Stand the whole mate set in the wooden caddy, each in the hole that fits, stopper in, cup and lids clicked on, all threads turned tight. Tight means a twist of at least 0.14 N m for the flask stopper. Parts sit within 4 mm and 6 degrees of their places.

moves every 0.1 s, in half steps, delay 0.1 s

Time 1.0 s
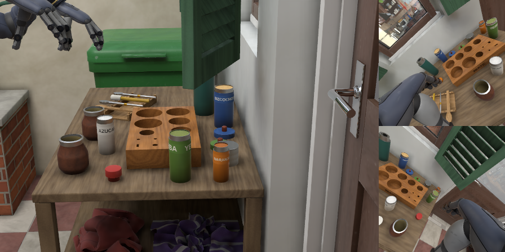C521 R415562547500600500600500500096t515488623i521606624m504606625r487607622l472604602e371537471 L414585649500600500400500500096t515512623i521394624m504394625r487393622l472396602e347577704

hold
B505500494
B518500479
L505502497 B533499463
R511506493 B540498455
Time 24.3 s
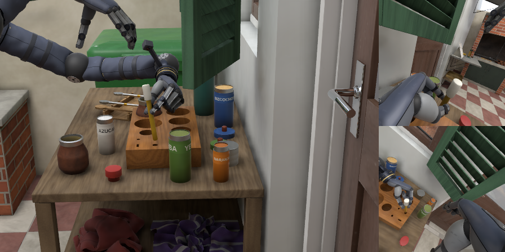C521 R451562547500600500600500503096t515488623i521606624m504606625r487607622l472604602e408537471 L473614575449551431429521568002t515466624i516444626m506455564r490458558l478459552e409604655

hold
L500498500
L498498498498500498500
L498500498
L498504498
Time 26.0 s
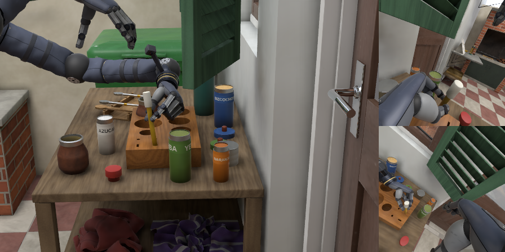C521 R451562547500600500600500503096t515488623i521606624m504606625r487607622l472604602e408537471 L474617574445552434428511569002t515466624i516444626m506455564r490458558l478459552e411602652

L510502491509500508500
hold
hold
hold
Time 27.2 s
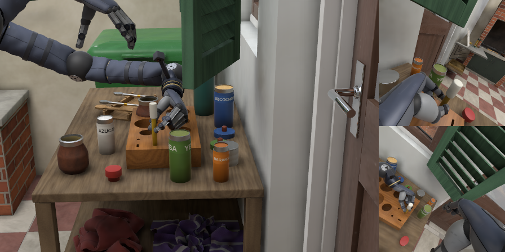C521 R451562547500600500600500503096t515488623i521606624m504606625r487607622l472604602e408537471 L476624572441552438428500569002t515466624i516444626m506455564r490458558l478459552e413600647

L500508500
hold
hold
Lt501494499i501507498r500499500
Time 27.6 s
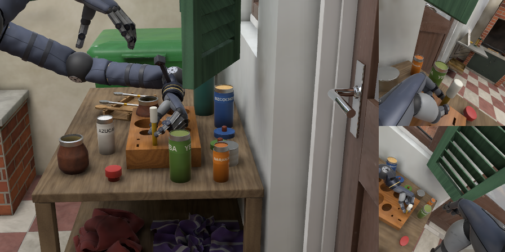C521 R451562547500600500600500503096t515488623i521606624m504606625r487607622l472604602e408537471 L476627572441552438428499569002t515466624i516444626m506455564r490458558l478459552e414600646

Lt500498499i500502499r500499500
Lt500501500i500499500r500501500
Lt500502500i500498500r500501500
Lt500503500i499497500
Lt500504500i499496500
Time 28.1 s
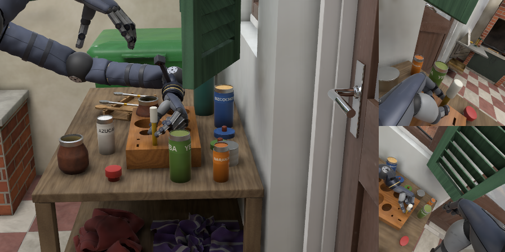C521 R451562547500600500600500503096t515488623i521606624m504606625r487607622l472604602e408537471 L476627572441552439428499569005t515468624i516442626m506455564r490459558l478459552e414600646

Lt500508500i499489500m500500502r500500502l500500502
Lt500505500m500503505l500501503
Li500494499m500501504r500501506
L500498500l501503504
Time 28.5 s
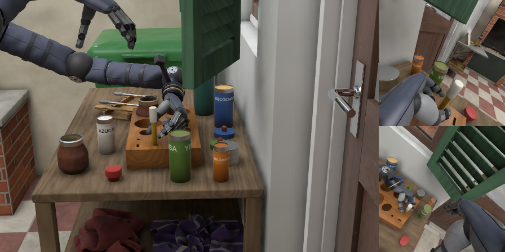C521 R451562547500600500600500503096t515488623i521606624m504606625r487607622l472604602e408537471 L476627572441552439428499569015t515475624i515432626m506457568r490459560l478460554e414600646

Lm500500502r500500504l501502503
Lm500500502r500500502l501501503
L503496505t501505500i500495500m500500502r500500502
L512490514m500500502
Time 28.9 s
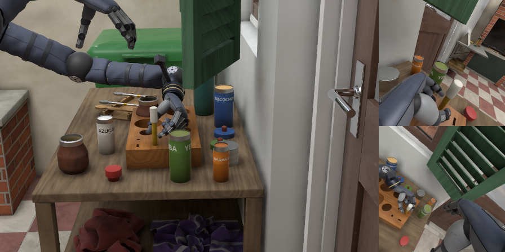C521 R451562547500600500600500503096t515488623i521606624m504606625r487607622l472604602e408537471 L476626572441552439428499569016t515475624i515431625m507457570r490460565l479462558e414600646

L516482523500498500500t500504500m500500502l500499501
L515470531500494498500m500500503
L506464539502488498500e488494557
L487466551505478497500l500500501
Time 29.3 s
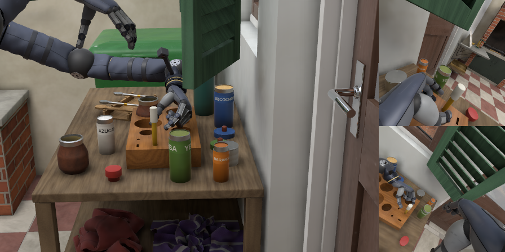C521 R451562547500600500600500503096t515488623i521606624m504606625r487607622l472604602e408537471 L479621578443553437425499567023t515479624i515427625m507457573r490460566l479461559e414598648

L473472562507468497500
L463478575509460495500
L456484582509454495500
L449488589511448496500
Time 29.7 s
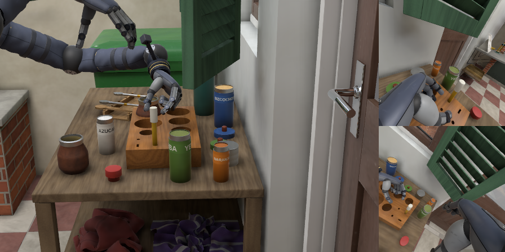C521 R451562548500600500600500503096t515488623i521606624m504606625r487607622l472604602e408537471 L474616592463559428410498544023t515480624i515427625m507457574r490460566l478461560e403600671

L442490602513440496500
L435492611514436498500
L433494610514434500500
L435498607514434502500
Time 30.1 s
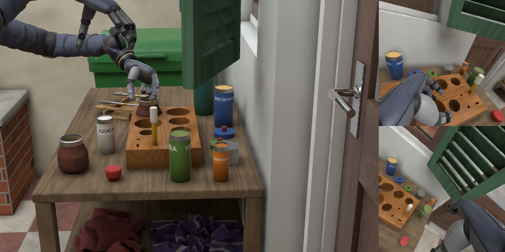C521 R451562548500600500600500503096t515488623i521606624m504606625r487607622l472604602e408537471 L462615615500567426400499499023t515480624i515427625m507457574r490460566l478461560e378593698

L437504607515434505500
L439510609515432507500
L443520610515432507500
L446532606515434509500
